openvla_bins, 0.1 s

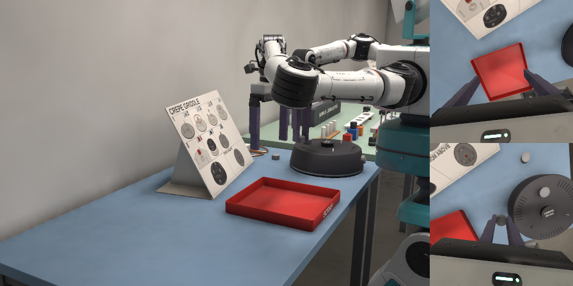R 286 -18 1550, 1 97 25, 86 -14 50, 28. L 153 -7 1301, 0 97 25, 66 -19 73, 128. Base. Camera 502, 0 -97 -25

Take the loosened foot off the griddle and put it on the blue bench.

122 141 129 127 172 139 0 128 128 128 128 128 128 255 128 128 128
